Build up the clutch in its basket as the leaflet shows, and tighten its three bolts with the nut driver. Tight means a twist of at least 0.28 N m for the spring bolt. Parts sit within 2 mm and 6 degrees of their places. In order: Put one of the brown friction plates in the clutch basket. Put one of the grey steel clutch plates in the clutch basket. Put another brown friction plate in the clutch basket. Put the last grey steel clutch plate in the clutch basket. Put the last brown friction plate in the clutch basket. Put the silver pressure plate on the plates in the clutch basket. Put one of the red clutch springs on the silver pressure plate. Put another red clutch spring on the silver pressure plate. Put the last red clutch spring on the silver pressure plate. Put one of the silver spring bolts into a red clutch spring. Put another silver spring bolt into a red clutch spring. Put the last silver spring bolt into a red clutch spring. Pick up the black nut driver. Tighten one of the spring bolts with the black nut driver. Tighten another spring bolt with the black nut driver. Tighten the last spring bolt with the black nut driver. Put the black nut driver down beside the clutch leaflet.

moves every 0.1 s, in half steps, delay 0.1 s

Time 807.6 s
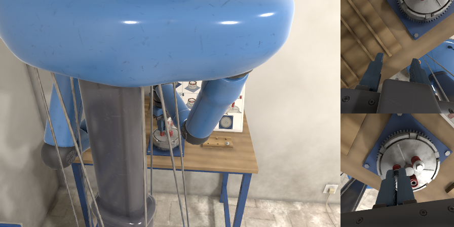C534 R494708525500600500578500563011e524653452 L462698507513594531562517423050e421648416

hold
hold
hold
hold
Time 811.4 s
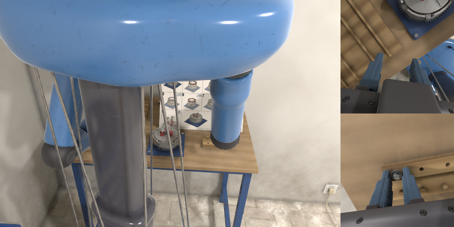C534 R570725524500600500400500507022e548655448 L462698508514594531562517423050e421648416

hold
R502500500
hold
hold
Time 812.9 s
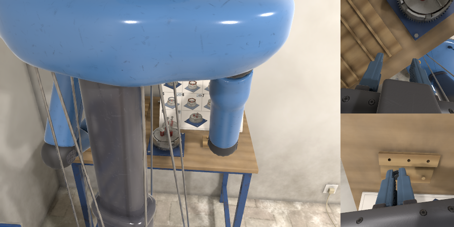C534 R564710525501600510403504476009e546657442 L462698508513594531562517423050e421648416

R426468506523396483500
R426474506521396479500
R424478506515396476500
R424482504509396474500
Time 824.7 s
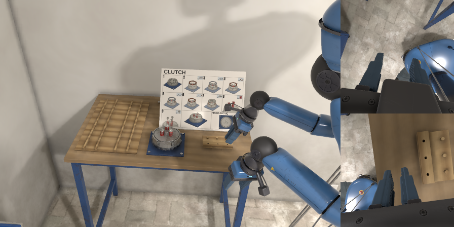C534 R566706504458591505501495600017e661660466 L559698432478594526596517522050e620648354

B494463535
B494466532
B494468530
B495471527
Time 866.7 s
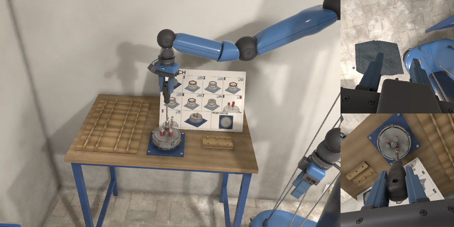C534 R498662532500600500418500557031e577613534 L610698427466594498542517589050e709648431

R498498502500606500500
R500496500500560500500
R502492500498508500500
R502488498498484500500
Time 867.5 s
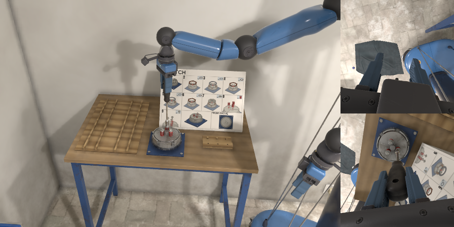C534 R498660532500600499450501586031e577612535 L610698427466594498542517589050e709648431

R504498496500394500500
R504500498500392500500
R506500500500392500500
R506498500500392500500
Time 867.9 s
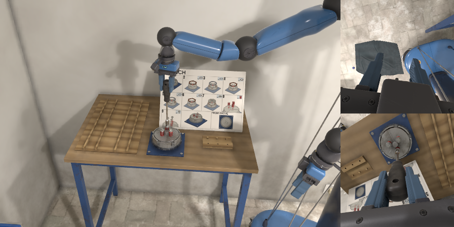C534 R499660532500600500403500523031e578613534 L610698427466594498542517589050e709648431

R506498500500390500500
R504498502500390500500
R504500502500392500500
R504498502500392498500
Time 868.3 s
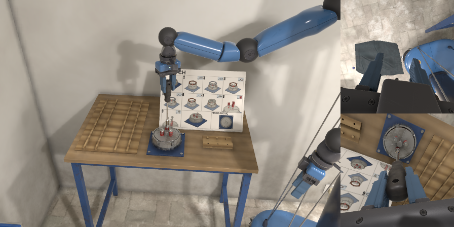C534 R500660532500600500418500443031e578615534 L610698427466594498542517589050e709648431

R504498504500392498500
R502498506500392500500
R502500506500392500500
R500498504500390500500
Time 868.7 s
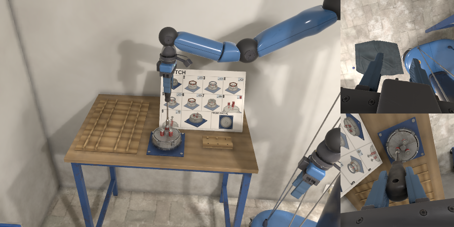C534 R500660533500600500486500401031e579615535 L610698427466594498542517589050e709648431

R500498504500390500500
R498498504500392500500
R498500504500392500500
R498498502500392500500
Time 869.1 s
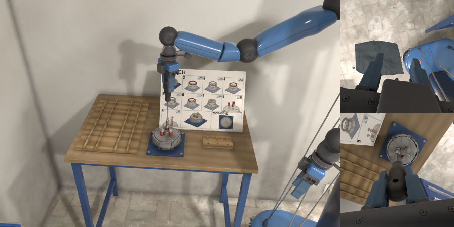C534 R500660534500600500564500423031e579615535 L610698427466594498542517589050e709648431

R496498502500400500500
R498498502500438500500
R500498500500478500500
hold
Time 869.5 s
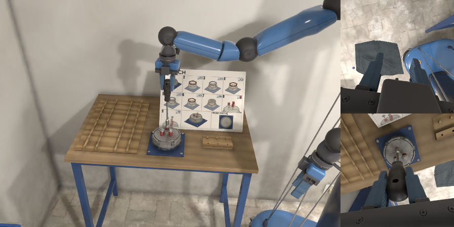C534 R499660534500600500598500480031e578615535 L610698427466594498542517589050e709648431

hold
R500500500500500500500
R498502502
R498504502
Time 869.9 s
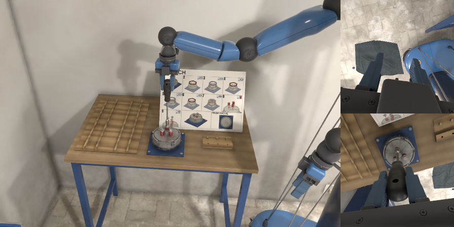C534 R499660534500600500598500482031e578614535 L610698427466594498542517589050e709648431

R500506500
R502506500500506500500
R502504500500510500500
R502502500
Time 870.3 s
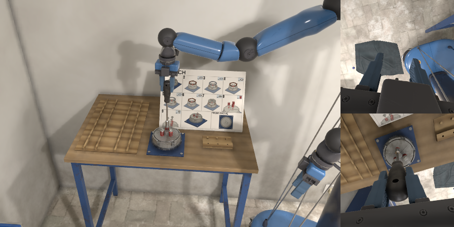C534 R499662534500600500598500479031e578614536 L610698427466594498542517589050e709648431

hold
hold
R500498500
R500498500500508500500
R502498500500546500500
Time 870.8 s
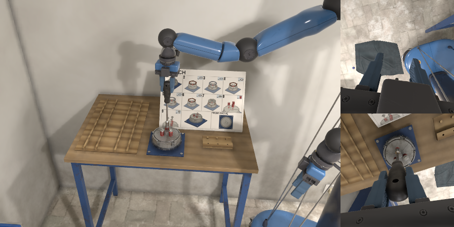C534 R499662534500600500597500477031e578615536 L610698427466594498542517589050e709648431

R504498498500584500500
R504498498502602500500
R504498496500604500500
R504498496500604500500
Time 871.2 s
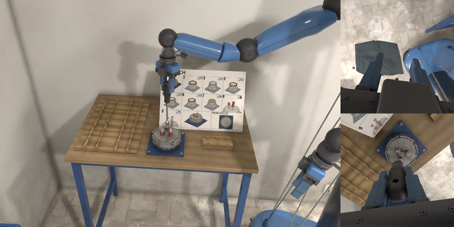C534 R500662534500600500572500430031e579615535 L610698427466594498542517589050e709648431

R502498496500606500500
R502498496500606500500
R502498496500606500500
R500498496500606500500
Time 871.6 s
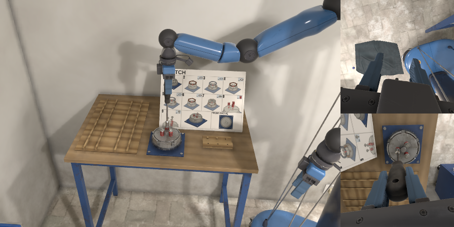C534 R500662533500600500500500400031e579616535 L610698427466594498542517589050e709648431

R500498496500604500500
R498498496500606500500
R498498496500608500500
R498498496500606500500
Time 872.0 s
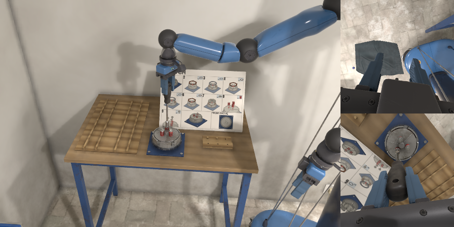C534 R500662532500600500429501430031e578615534 L610698427466594498542517589050e709648431

R496498498500606500500
R496498498498608500500
R498498500498608502500
R498498500500608502500
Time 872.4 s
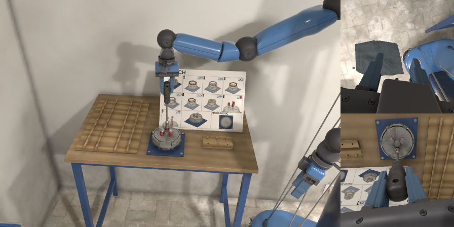C534 R499662532501600500400501503031e578613534 L610698427466594498542517589050e709648431

R496498500500598500500
R498494500500556500500
R500492500498508500500
R500486498498486500500
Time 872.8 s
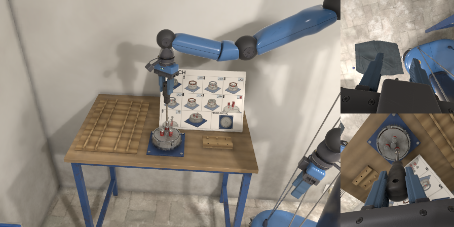C534 R498662532501600500421500561031e577613534 L610698427466594498542517589050e709648431

R502484498500474500500
R504486498500442502500
R504486496500410500500
R500490492500398500500
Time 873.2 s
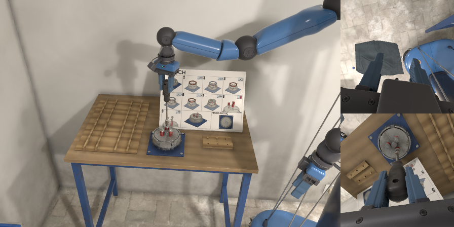C534 R498660532500600500408500539031e577613534 L610698427466594498542517589050e709648431

R496496488500396500500
R492498484500394500500
R491498480500394500500
R491498480500394500500
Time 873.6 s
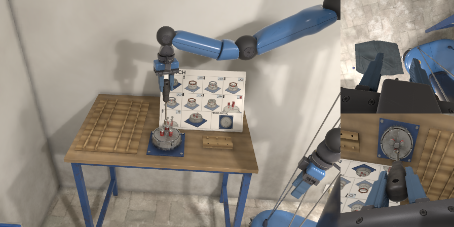C534 R498658530500600500407500462031e577611533 L610698427466594498542517589050e709648431

R490498484500394500500
R492498488500394500500
R494500490500394500500
R496502494500394500500
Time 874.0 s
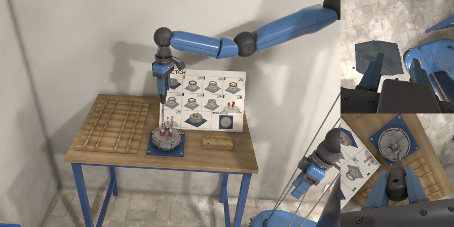C534 R495658526500600500463500407031e575607531 L610698427466594498542517589050e709648431

R496504500500394500500
R498504504500394500500
R498500504500394500500
R500498504500394500500
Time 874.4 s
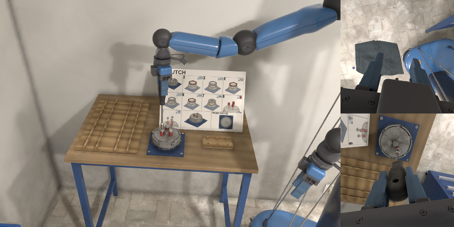C534 R494659525500600500542500409031e574606531 L610698427466594498542517589050e709648431

R498498504500394500500
R496500502500394500500
R496498500500394500500
R496498500500396502500
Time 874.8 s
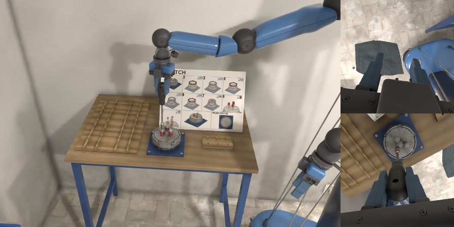C534 R494660526500600500595500468031e573604531 L610698427466594498542517589050e709648431

R496498500500396502500
R498498500500394500500
R496496498500400500500
R498500498500438500500
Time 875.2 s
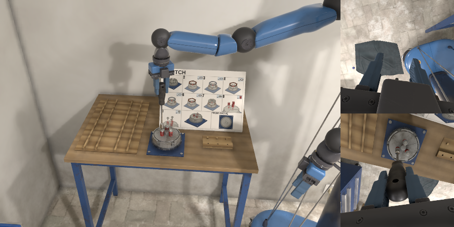C534 R493659526500600500589500546031e573603531 L610698427466594498542517589050e709648431

hold
hold
R500498500500500500500
hold
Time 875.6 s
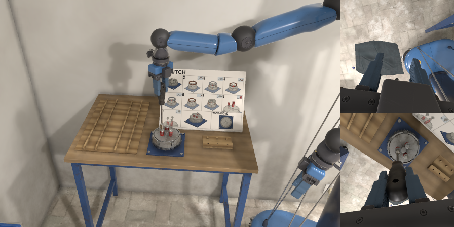C534 R493660526500600500573500569031e573602531 L610698427466594498542517589050e709648431

hold
R502502500
R502508500
R502508502500508500500
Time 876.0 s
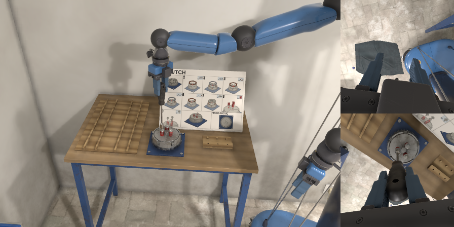C534 R493660526500600500573500569031e572602531 L610698427466594498542517589050e709648431

R502504502500514500500
R502502500500518500500
R502500500500518500500
hold
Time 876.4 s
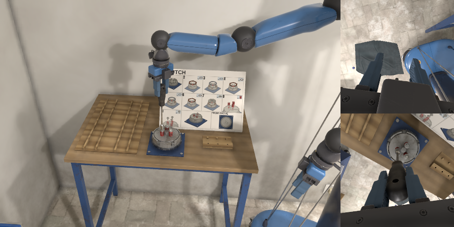C534 R493661526500600500579500562031e573602531 L610698427466594498542517589050e709648431

hold
hold
R502500500502548500500
R504500502502594500500
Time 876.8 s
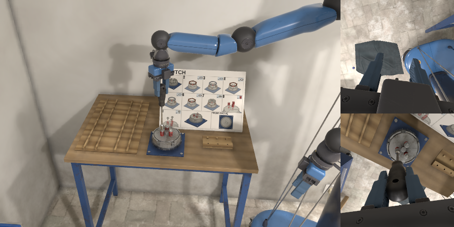C534 R493661526500600500581500558031e573603531 L610698427466594498542517589050e709648431

R506500502500608500500
R506500502500610500500
R506500500500610500500
R506500498500610500500
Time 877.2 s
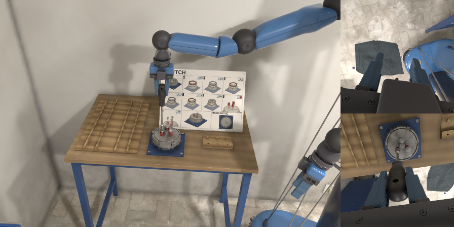C534 R494661526500600500599500485031e574605531 L610698427466594498542517589050e709648431

R504500496502610498500
R504500496500610498500
R504500496500612500500
R504500496500612500500
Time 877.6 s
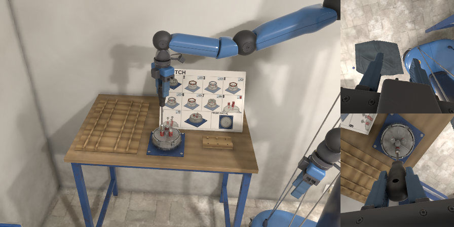C534 R494661526500600500555500416031e574606531 L610698427466594498542517589050e709648431

R502500496500610498500
R500500496500610498500
R500500496500610498500
R500500496500612500500
